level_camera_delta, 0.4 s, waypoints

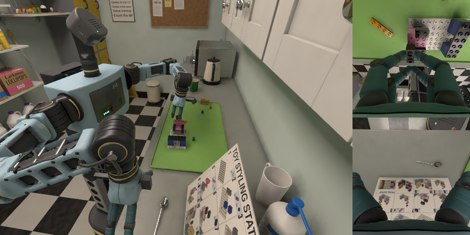R -105 414 224, 0 100 0, 12 0 99, 112, tips 19 -95 113, 19 94 113, -19 94 113, -19 -94 113. L -2 519 802, -18 98 3, -10 1 -100, 9, tips 19 11 130, 19 -14 130, -19 -4 131, -19 6 131. Base. Camera 636, 0 55 83, 100 0 0

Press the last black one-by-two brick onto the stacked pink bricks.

R500500500i500500500m500500500r500500500 L502505498503501502491t500482491i500530483m500530479r500469479 B500500500
